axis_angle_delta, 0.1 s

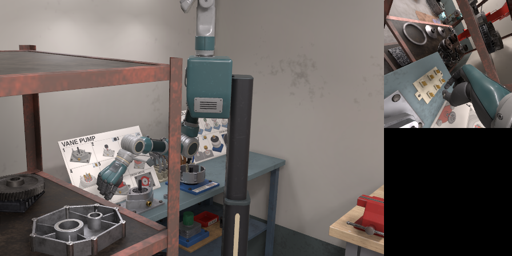R 397 128 80, 28 -9 -96, 37 93 2, 0, tips 16 37 122, 17 54 123, 6 44 73, -10 40 65, -21 39 59. Base. Camera 49 1605 706, 3 -97 -23, -100 -3 3

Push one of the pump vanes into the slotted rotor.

position: 1.6 1.9 -1.1; rotation: 0.01 -0.26 -0.97 9.3; gripper: 0.6; thumb: -0.1 -0.5 0.2; index: -0.2 0.8 0.3; middle: 0.0 0.0 0.2; ring: 0.0 0.0 0.2; little: 0.0 0.0 0.1
base: 0.0 0.0 0.0
